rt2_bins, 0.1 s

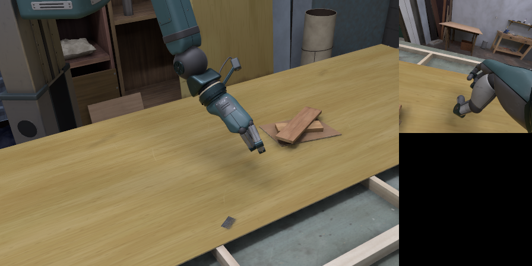R 597 -388 114, 48 12 -87, 34 -94 6, 30, tips 16 16 108, 16 78 108, 6 43 74. Camera 564 -1150 602, -11 85 -51, 99 10 -4

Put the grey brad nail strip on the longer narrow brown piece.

0 119 113 126 131 121 117 180 128 128 128 128 128 128 128 128 127
